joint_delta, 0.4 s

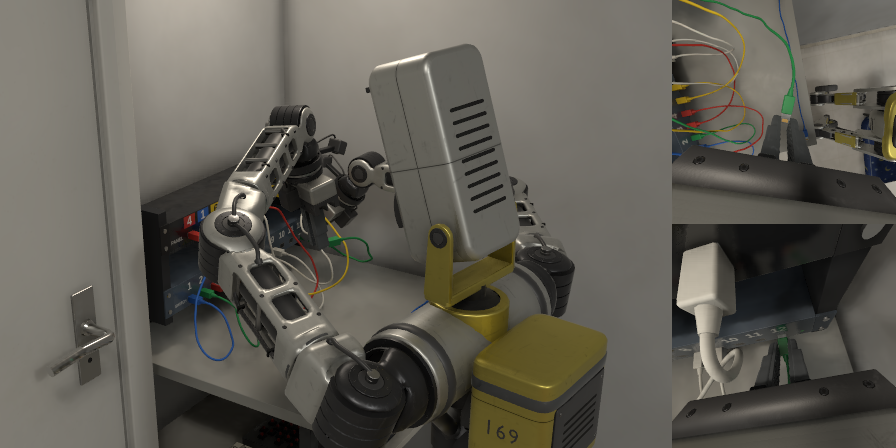R joints 96 53 -96 60 94 -51 -1, 662 -416 91, 64 9 -77, 13 -99 0, 13. L joints 111 -10 -78 56 111 -97 -36, 414 -146 227, -7 -23 -97, -95 31 -1, 10. Torso joints 324. Base. Camera -526 983 832, 58 -73 -37, -78 -63 0

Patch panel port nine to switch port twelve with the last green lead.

R494480503471501508495487 L499499499495500499497490 B500500500
